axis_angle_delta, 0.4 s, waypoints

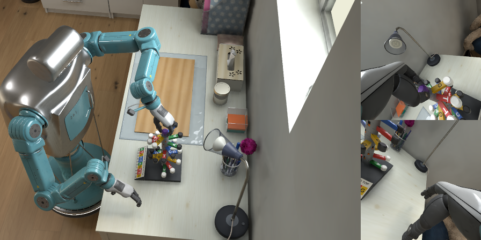R 491 -262 118, 0 0 -100, 100 0 0, 96, tips 15 -12 123, 21 106 124, 4 106 125. L 563 -12 299, 1 -1 -100, -99 13 -1, 8, tips 16 -31 123, 16 -64 125, 6 -45 63. Base. Camera 877 -816 1630, -17 54 -82, 94 34 3

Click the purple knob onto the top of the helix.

right position: 0.1 0.0 0.0
left position: 0.0 0.0 -1.9; rotation: 0.49 0.87 0.04 0.7; gripper: 0.0; thumb: 0.4 -3.5 -1.7; index: 0.6 3.6 -1.8; middle: 0.0 0.0 0.1
base: 0.0 0.0 0.0
